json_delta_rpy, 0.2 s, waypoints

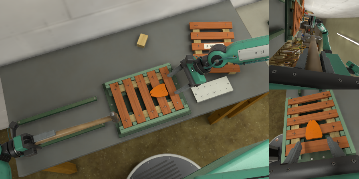R 465 -186 88, 10 70 -71, 99 -14 0, 68. L 472 313 143, -13 -99 8, 1 8 100, 32. Base. Camera 198 132 1060, 30 -16 -94, -45 -89 0

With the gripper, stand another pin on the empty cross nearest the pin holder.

{"right": {"position": {"x": 0.1, "y": 11.6, "z": -9.8}, "rotation": {"roll": 0.5, "pitch": 0.0, "yaw": -0.3}}, "left": {"position": {"x": 0.0, "y": -0.1, "z": 1.8}, "rotation": {"roll": -1.8, "pitch": 0.4, "yaw": 0.2}, "grip": 0.00}}
